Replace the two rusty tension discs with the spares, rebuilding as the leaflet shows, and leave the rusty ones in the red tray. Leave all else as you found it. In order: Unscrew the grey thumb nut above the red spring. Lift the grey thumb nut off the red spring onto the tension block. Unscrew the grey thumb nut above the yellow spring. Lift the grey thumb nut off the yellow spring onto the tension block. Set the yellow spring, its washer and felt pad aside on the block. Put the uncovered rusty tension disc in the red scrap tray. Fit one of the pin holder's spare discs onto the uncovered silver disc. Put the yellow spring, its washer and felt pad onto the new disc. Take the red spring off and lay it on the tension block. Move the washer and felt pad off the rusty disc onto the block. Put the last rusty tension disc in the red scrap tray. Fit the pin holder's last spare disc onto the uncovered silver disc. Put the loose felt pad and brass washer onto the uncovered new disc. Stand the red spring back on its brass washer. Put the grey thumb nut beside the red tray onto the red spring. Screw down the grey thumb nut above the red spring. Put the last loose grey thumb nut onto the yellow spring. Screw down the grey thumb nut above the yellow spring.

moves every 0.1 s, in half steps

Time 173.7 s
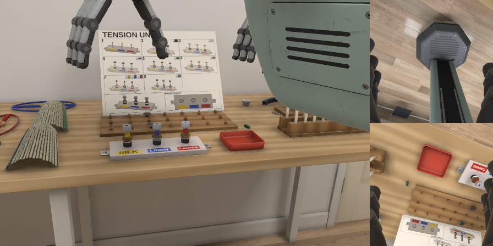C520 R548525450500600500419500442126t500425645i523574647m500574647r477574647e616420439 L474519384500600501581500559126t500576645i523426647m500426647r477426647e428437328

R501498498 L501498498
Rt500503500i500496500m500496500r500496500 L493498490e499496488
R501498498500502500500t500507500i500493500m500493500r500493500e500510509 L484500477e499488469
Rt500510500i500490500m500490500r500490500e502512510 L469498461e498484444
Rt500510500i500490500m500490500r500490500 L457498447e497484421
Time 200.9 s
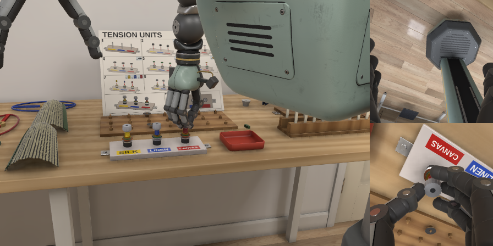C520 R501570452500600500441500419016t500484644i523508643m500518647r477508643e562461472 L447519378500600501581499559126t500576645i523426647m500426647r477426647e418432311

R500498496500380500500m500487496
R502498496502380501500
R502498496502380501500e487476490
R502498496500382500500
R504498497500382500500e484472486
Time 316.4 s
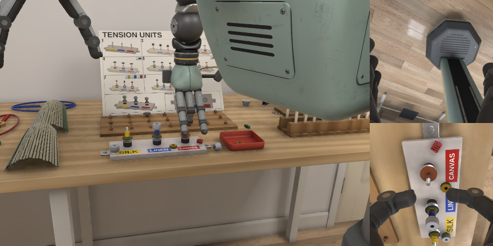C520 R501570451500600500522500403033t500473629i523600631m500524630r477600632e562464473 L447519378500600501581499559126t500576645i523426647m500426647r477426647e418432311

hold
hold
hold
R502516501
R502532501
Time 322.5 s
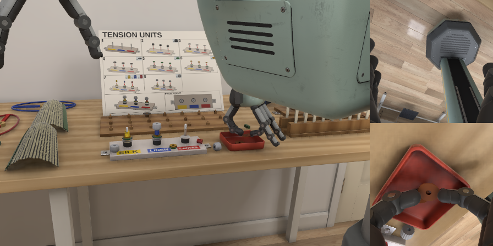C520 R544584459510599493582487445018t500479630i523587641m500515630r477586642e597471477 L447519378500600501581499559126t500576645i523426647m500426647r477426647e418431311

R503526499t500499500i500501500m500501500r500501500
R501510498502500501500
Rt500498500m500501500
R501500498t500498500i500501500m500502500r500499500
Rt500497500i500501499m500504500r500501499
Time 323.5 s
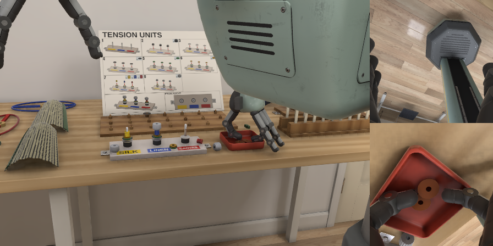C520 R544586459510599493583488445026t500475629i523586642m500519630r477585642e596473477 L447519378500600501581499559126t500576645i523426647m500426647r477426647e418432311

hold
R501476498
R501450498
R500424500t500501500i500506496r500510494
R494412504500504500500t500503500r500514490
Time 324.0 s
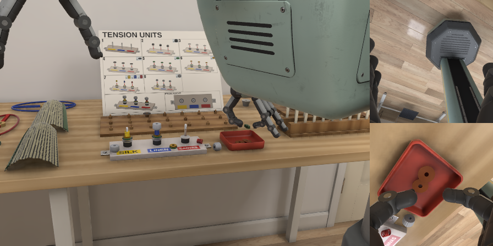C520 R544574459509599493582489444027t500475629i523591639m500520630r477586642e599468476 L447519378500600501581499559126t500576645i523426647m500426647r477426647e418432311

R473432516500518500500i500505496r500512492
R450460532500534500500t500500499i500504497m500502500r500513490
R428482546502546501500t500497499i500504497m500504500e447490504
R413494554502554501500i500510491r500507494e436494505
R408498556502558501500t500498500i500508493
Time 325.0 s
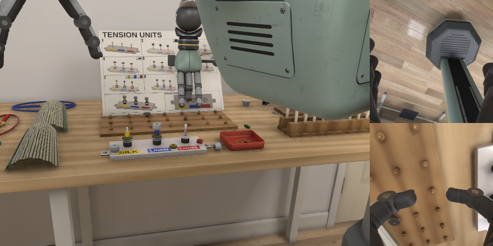C520 R500566486500600492501492400032t500474629i523603629m500524630r477602630e570468475 L447519378500600501581500559126t500576645i523426647m500426647r477426647e418432311

R410498555504558500500
R413498554504556500500e393514464
R419500551504554500500e391510454
R424500549505550498500e382518441
R437506541504542500500e389534431
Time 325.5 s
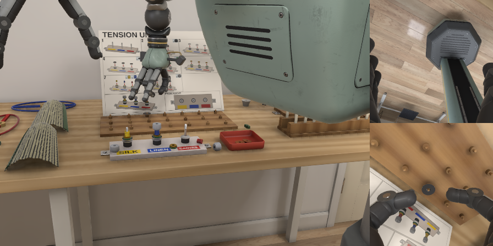C520 R477567500499600495452495412033t500474629i523603629m500524630r477602630e541472464 L447519378500600501581500559126t500576645i523426647m500426647r477426647e418432311

R452512533504532500500e401548428
R467520524504524500500e419560432
R483530512
R498532504
R506522501
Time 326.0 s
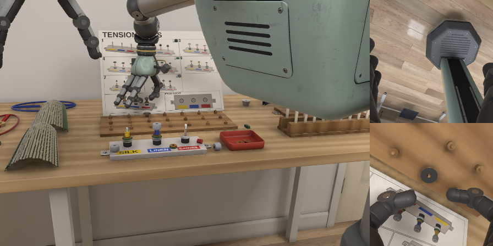C520 R470574505498600497440497420033t500474629i523603629m500524630r477602630e524484451 L447519378500600501581499559126t500576645i523426647m500426647r477426647e418431311

hold
hold
hold
hold
hold
R508498497
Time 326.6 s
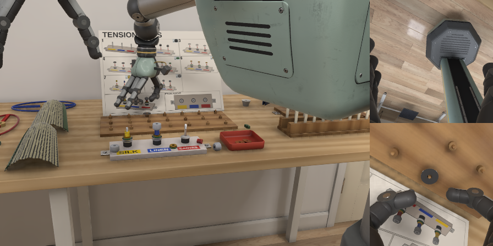C520 R470574505498600497440497420033t500474629i523603629m500524630r477602630e524485451 L447519378500600501581499559126t500576645i523426647m500426647r477426647e418432311

R509498495
hold
hold
hold
R506512496
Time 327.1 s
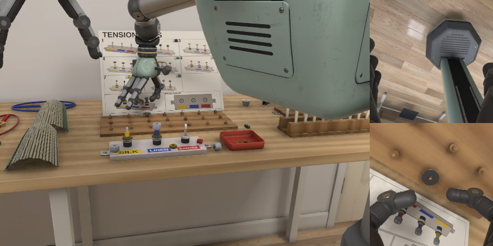C520 R470574505498600497440497420033t500474629i523603629m500524630r477602630e525485451 L447519378500600501581499559126t500576645i523426647m500426647r477426647e418432311

R504526495
R504534495
R504532495
R504526495
R506520496t500502500m500498500
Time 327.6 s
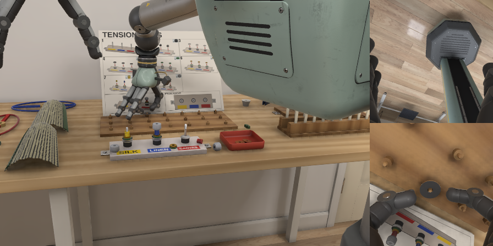C520 R470582504498600497440497420033t500474629i523603629m500524630r477602630e524491449 L447519378500600501581499559126t500576645i523426647m500426647r477426647e418432311

R505508498t500505500m500495500
Re501500503
Rt500504500m500495500
Rt500503500m500495500
Rm500495500
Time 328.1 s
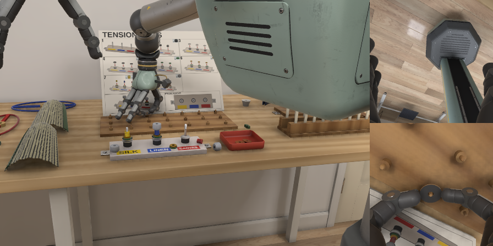C520 R470584504498600498440497420022t500479629i523603629m500518630r477602630e524491450 L447519378500600501581499559126t500576645i523426647m500426647r477426647e418432311

Rt500501500m500500501
Rt500500499i500498502m500498499
Rt500501498i500494505m500495497r500496503
Ri500494505r500493506
Rt500503499i500494505m500495498
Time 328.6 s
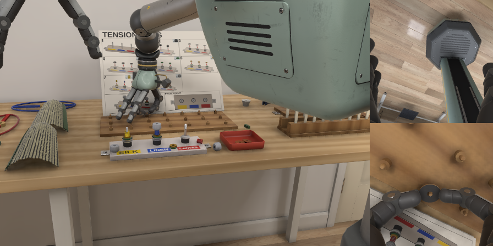C520 R470584504498600498440497420019t500479628i523598633m500516630r477599632e524491450 L447519378500600501581499559126t500576645i523426647m500426647r477426647e418432311

Ri500494505r500494505
Ri500494505r500495504
R505496498i500494505r500496503
R504484497i500497502
R504466497
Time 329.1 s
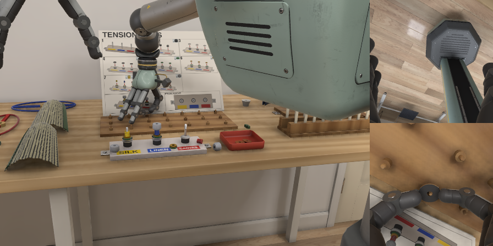C520 R470583504498600497440497420018t500479629i523591639m500516630r477592638e524490450 L447519378500600501581499559126t500576645i523426647m500426647r477426647e418432311

R505442498
R509428495i500498501
R515432483500496500500
R524444467498486499500i500497502
R536464446500476500500i500497502
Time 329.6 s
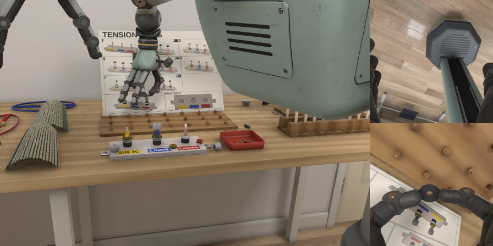C520 R472567501498600497444497417018t500479629i523588640m500516630r477592638e532474458 L447519378500600501581499559126t500576645i523426647m500426647r477426647e418432311

R545484431500468500500
R549492419500462500500
R550498411500460500500
R550500411501460498500
R552500412501460498500
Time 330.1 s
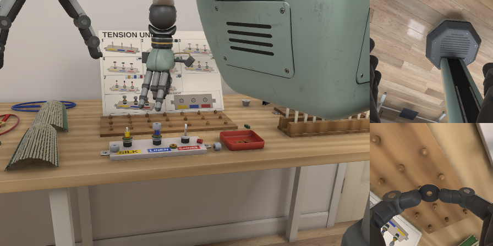C520 R485565480499600499476499403018t500479629i523586642m500516630r477592638e554464470 L447519378500600501581499559126t500576645i523426647m500426647r477426647e418432311

R555500411500458500500e539482511
R553498414500460500500e534478507
R551498418500462500500
R547500423501464498500
R538500438499470497500
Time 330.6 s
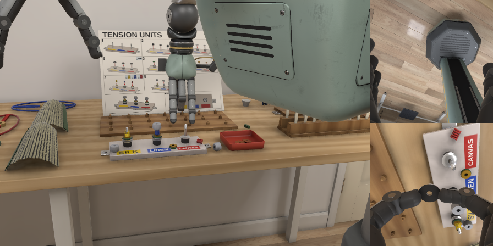C520 R498565457499600500513501401018t500479629i523586642m500516630r477592638e563460472 L447519378500600501581499559126t500576645i523426647m500426647r477426647e418432311

R527498457498480499500
R515498476500490500500
hold
R504500497498500499500
hold
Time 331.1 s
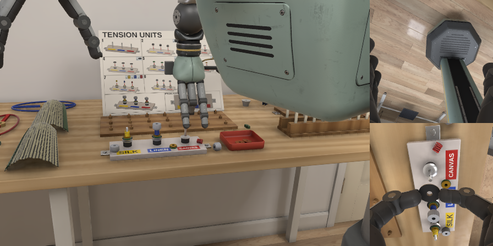C520 R502565451500600500522500403018t500479629i523586642m500516630r477592638e564459472 L447519378500600501581499559126t500576645i523426647m500426647r477426647e418432311

hold
R501510498
R499526497
R501532498
R503528499
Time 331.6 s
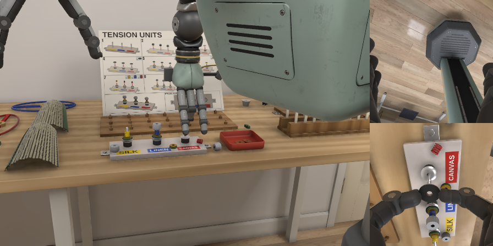C520 R502570451500600500522499403018t500479629i523586642m500516630r477592638e563463473 L447519378500600501581499559126t500576645i523426647m500426647r477426647e418432311

R502520501
R503516499
hold
hold
hold
hold
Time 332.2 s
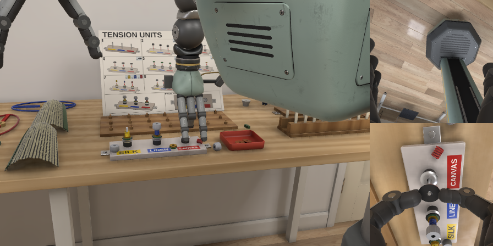C520 R502573451500600500522500403018t500479629i523586642m500516630r477592638e562465473 L447519378500600501581499559126t500576645i523426647m500426647r477426647e418432311

hold
R498500499
R497500501
hold
hold
R500506500
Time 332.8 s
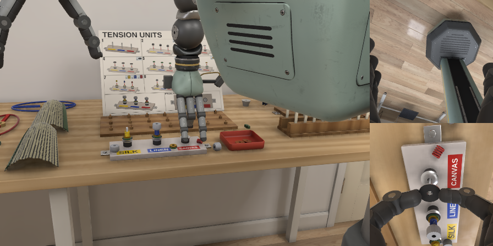C520 R501573451500600500522500403018t500480629i523586642m500516630r477592638e562465473 L447519378500600501581499559126t500576645i523426647m500426647r477426647e418432311

R500514500
R500522500
R500526500t500502499m500497499
R501524498t500501500m500499500
R501518498t500499500m500500499e490508498
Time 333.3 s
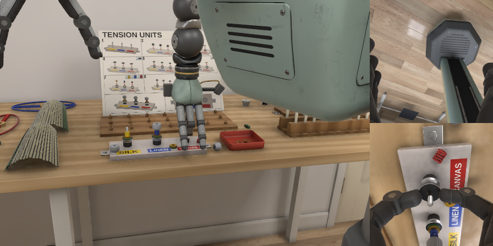C520 R501579451500600500522500403018t500480629i523586642m500516630r477592638e561469473 L447519378500600501581499559126t500576645i523426647m500426647r477426647e418432311

R501510498m500501500
Rt500498500
R503500499t500498500m500502500
Rt500496500i500503498m500505500r500502499
Rt500495500i500509494m500507500r500506495
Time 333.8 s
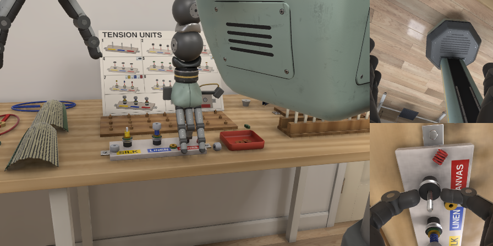C520 R501581451500600500522500403023t500478629i523587641m500518630r477592638e560469473 L447519378500600501581499559126t500576645i523426647m500426647r477426647e418432311

Rt500497500i500510493r500505496
Ri500510493
Ri500508494r500504497
R503496499i500506495r500504497
R503482499i500504496r500504497
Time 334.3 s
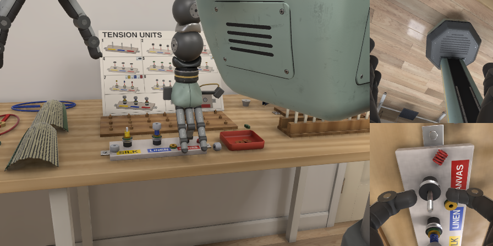C520 R501580451500600500522500403031t500474628i523600632m500524630r477596635e560469473 L447519378500600501581499559126t500576645i523426647m500426647r477426647e418432311

R503464499r500504496
R501450498r500504496
R496444494i500504496
R485460480i500504496r500502498
R472480465t500502500i500504497m500499500r500506495
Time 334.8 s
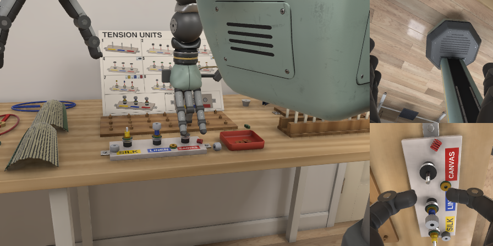C520 R499569449500600500522500403032t500474629i523599632m500524630r477597634e561463472 L447519378500600501581499559126t500576645i523426647m500426647r477426647e418432311

R467500462m500498500r500506495
R471512467t500504499i500501499m500493498r500503497e457504484
R485522480t500500501i500501498m500499500r500503497e471512491
R497526492t500503499i500499501m500495498r500500499e487520499
R503518499t500499500i500502498m500502501r500502498e496514500
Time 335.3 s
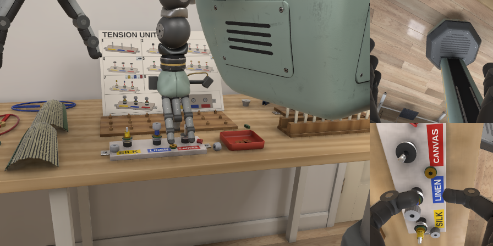C520 R493573442500600500522500403025t500477629i523601630m500520629r477601630e552465469 L447519378500600501581499559126t500576645i523426647m500426647r477426647e418431311

Rt500499500
hold
Ri500503497
R503502499t500502500i500503497m500499500
R503516499t500502500i500503497
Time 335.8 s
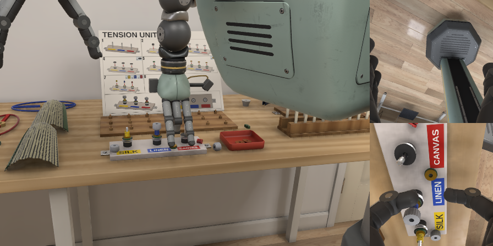C520 R493574442500600500522500403027t500476629i523600632m500521630r477602629e552466469 L447519378500600501581499559126t500576645i523426647m500426647r477426647e418432311

R503532499t500504499i500500499m500495498r500497503
R503538499t500502500i500503497m500498500r500501500
R503538499i500503497m500498500r500499501
R503530499t500500501i500505495m500501502r500501499
R503522499t500500499i500505496m500499500
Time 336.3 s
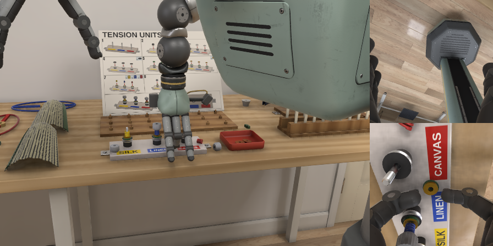C520 R493584442500600500522500403022t500479629i523598633m500519630r477600631e550472469 L447519378500600501581499559126t500576645i523426647m500426647r477426647e418432311

R502510501501498503500t500502499i500502498m500495499r500499500
Rt500503500i500504496m500497500r500502498
R503500499500500500500t500504501m500496501r500503497
Rt500504501m500496501
R503498499t500504500m500495500
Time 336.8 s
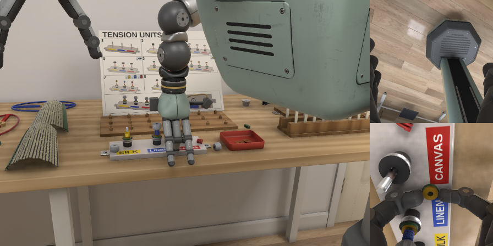C520 R493585442500600500523500403014t500482629i523598633m500515631r477599633e550473469 L447519378500600501581499559126t500576645i523426647m500426647r477426647e418432311

Rt500499499m500499499
Rt500501498i500503497m500496497r500502498
Rt500502498i500499501m500496497r500499501
Rt500503499i500497502m500495498r500496503
Ri500497503r500496503
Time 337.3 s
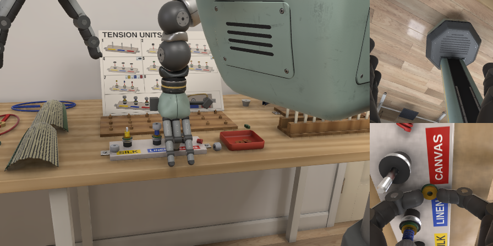C520 R493585442500600500523500403013t500482629i523596635m500513630r477596635e550473469 L447519378500600501581499559126t500576645i523426647m500426647r477426647e418432311

Ri500497502r500496503
Ri500494504r500495503
Rr500495503
Ri500495503r500496503
Ri500496503r500495503
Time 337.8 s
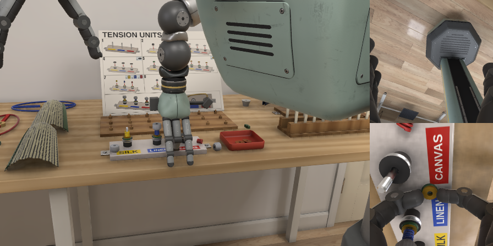C520 R493585442500600500523500403013t500482629i523588640m500513630r477590639e550473469 L447519378500600501581499559126t500576645i523426647m500426647r477426647e418432311

R503498499
R503496499i500497501r500499500
R502494501i500501499r500499500
R502490501t500504498i500501499r500498501
R503476499i500498501r500496502
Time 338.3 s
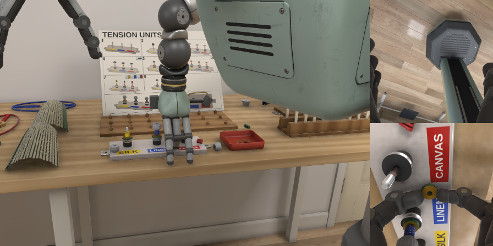C520 R493583443500600500523500403013t500482629i523587641m500513630r477585642e550473469 L447519378500600501581499559126t500576645i523426647m500426647r477426647e418432311

R503458499
R503436499
R505422503e519450502
R521438521i500498501e531456505
R534466536e543474511
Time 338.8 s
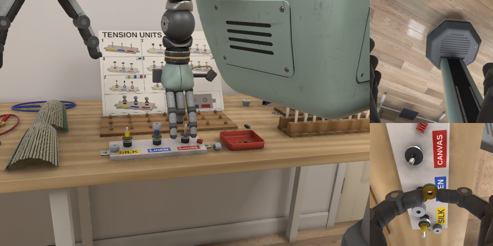C520 R496568446500600500523500403013t500482629i523583643m500513630r477582643e556462470 L447519378500600501581499559126t500576645i523426647m500426647r477426647e418431311

R537486539e544492514
R531494532e532494508
R518498519e517500506
Re504502502
R503500499
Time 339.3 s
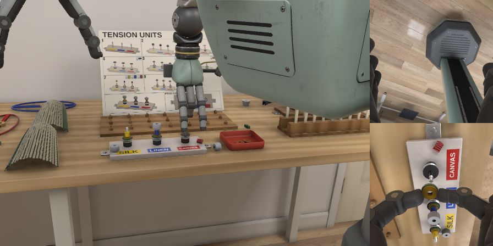C520 R501567451500600500523500403013t500482629i523583643m500513630r477582643e563461473 L447519378500600501581499559126t500576645i523426647m500426647r477426647e418431311

hold
hold
hold
R501510498
R502522496
R502522496
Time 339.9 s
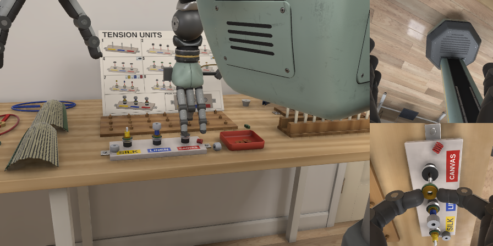C520 R501569451500600500523500403013t500482629i523583643m500513630r477582643e563462473 L447519378500600501581499559126t500576645i523426647m500426647r477426647e418432311

R501516498
R503512499
R503510499
R502506501
hold
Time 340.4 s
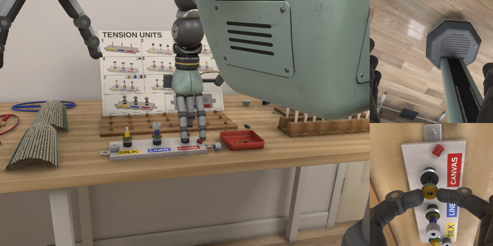C520 R501573451500600500523500403013t500482629i523583643m500513630r477582643e562465473 L447519378500600501581499559126t500576645i523426647m500426647r477426647e418432311

hold
hold
R503504499
R503512499
R501522498
R501524498t500503499m500497499
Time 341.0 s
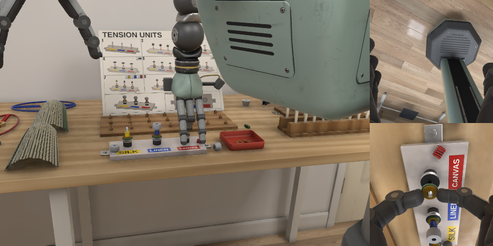C520 R501576451500600500523500403013t500482629i523583643m500513631r477582643e561467473 L447519378500600501581499559126t500576645i523426647m500426647r477426647e418432311

R503522499t500501500m500499500
R503516499t500499500m500501500
R503508499
Rt500498500m500501500
Rt500498500m500502500
Rt500496500i500503499m500504500r500503499
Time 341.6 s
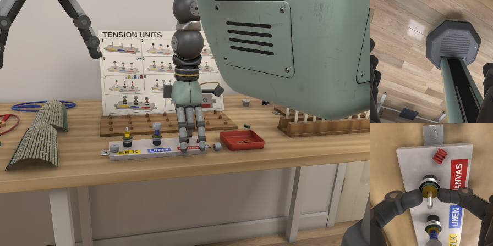C520 R501579451500600500523500403016t500481629i523583643m500515631r477582643e561469473 L447519378500600501581499559126t500576645i523426647m500426647r477426647e418432311

Rt500494500i500511493m500508500r500511493
Rt500496500i500513492r500513491
Ri500511492m500504500r500513491
Ri500510492r500510493
R503496499i500504496r500507495
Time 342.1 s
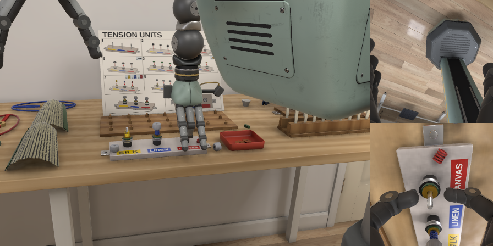C520 R501579451500600500523500403027t500476629i523596635m500522631r477599633e561469473 L447519378500600501581499559126t500576645i523426647m500426647r477426647e418432311

R503482499i500503497
R501464498r500502498
R501444498e508462497
R503434499i500505496e511456496
R503442499r500502498e511464496
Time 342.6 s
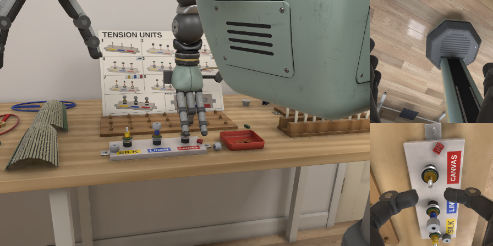C520 R501568451500600500523500403028t500476629i523595636m500522631r477601631e563462473 L447519378500600501581499559126t500576645i523426647m500426647r477426647e418431311

R503460499i500504496
R502478501i500504497r500503497
Ri500504496
Ri500506495
Ri500504496
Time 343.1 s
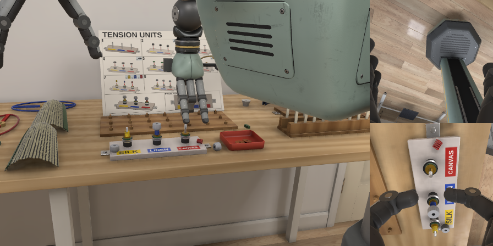C520 R501563451500600500523500403028t500476629i523598633m500522631r477601631e564458472 L447519378500600501581499559126t500576645i523426647m500426647r477426647e418432311

Ri500504496
hold
Rt500498502m500502502
R503498499t500488511m500513510
Rt500472517m500532517
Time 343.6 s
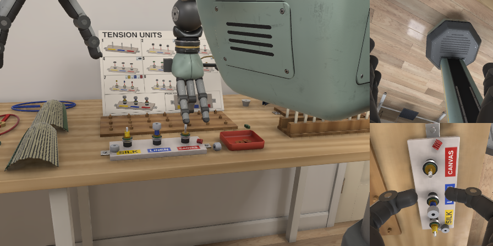C520 R501563451500600500523500403034t500473632i523602629m500525634r477601631e564458472 L447519378500600501581499559126t500576645i523426647m500426647r477426647e418432311

Rt500460515m500540514
Rt500460506m500534505
Rt500474500m500523499
Rt500486497
hold
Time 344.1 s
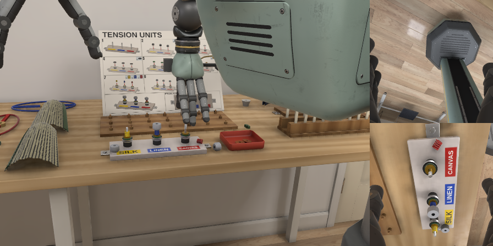C520 R501563451500600500523500403126t500427646i523602629m500573647r477601631e564458472 L447519378500600501581499559126t500576645i523426647m500426647r477426647e418432311

Rt500497499
R503500499499502502500t500507500m500496500r500502498
R505500498500504504500t500511500m500492500
R505498498500506504500t500512500m500490500
R507498499499506506500t500509500m500490500
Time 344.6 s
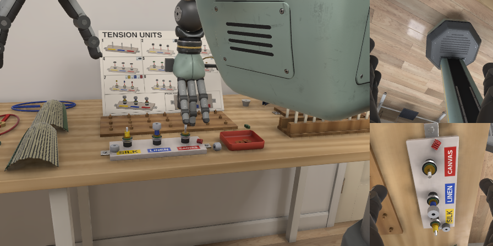C520 R501563451498600500520500402113t500435645i523602629m500566647r477600632e566459473 L447519378500600501581499559126t500576645i523426647m500426647r477426647e418432311

R509498500498508508500t500507500m500490500
R510500498498510510500t500506500m500489500
R509500500497512512500t500505500m500489500
R512500499496514514500t500506499m500489499
R512500499498514514500t500506499m500489500
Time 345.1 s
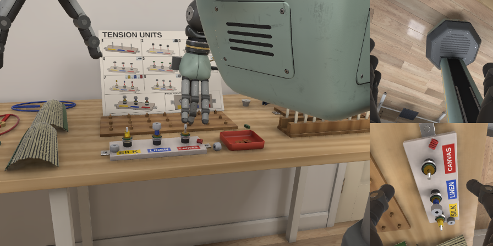C520 R503563451488599498510499401088t500444646i523602629m500550647r477600632e576461475 L447519378500600501581499559126t500576645i523426647m500426647r477426647e418432311

R512500497500516515500t500507499m500489500
R512500497499518517500t500508500m500489500
R515500496498520519500t500508500m500488500
R517500497499520522500t500509500m500488500
R517500497501520522500t500509500m500488500
